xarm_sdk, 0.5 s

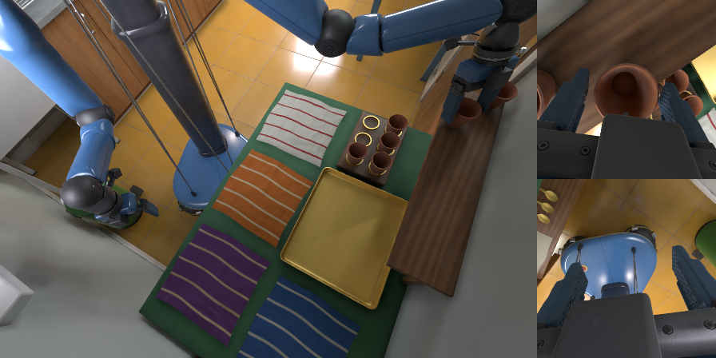R 428 -170 81, 0 0 -100, 0 -100 0, 94. L 482 730 269, 34 0 -94, 1 -100 1, 78. Base. Camera 727 216 796, -38 3 -92, 27 96 -8
right.set_servo_cartesian([428.2, -169.9, 81.2, 180.0, 0.0, 0.0])
right.set_gripper_position(850)
left.set_servo_cartesian([481.6, 730.0, 269.0, 179.6, -19.9, 0.8])
left.set_gripper_position(702)
base.move(0.0, 0.0, 0.0)

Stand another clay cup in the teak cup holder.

right.set_servo_cartesian([428.0, -170.1, 81.3, 180.0, 0.0, 0.0])
left.set_servo_cartesian([481.6, 729.7, 268.3, 179.6, -19.9, 0.8])
left.set_gripper_position(583)
